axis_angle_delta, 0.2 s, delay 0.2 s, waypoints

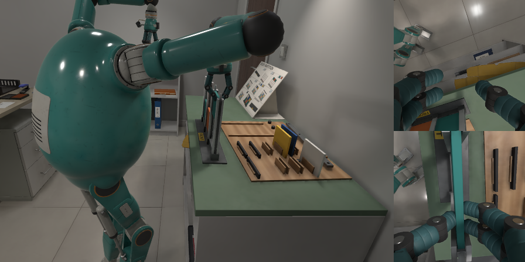R 310 -275 249, 6 -4 -100, 78 -63 7, 2, tips 0 -10 144, 12 9 146, -12 9 146. L 379 268 359, 0 1 -100, 89 45 0, 35, tips 0 27 145, 12 -26 147, -12 -26 147. Base. Camera -352 -835 482, 65 65 -40, 72 -69 6

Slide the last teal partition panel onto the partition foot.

right position: 0.0 0.0 -6.0; rotation: 0.59 -0.77 0.25 0.2; gripper: 0.0; thumb: 0.0 2.9 -1.8; index: 0.0 -2.4 -1.3; middle: 0.0 -2.6 -1.4
left position: 0.0 0.0 0.0; rotation: 1.00 0.04 -0.02 0.9; gripper: 3.6; thumb: 0.0 0.0 0.0; index: 0.0 -0.1 0.0; middle: 0.0 0.0 0.0
base: 0.0 0.0 0.0
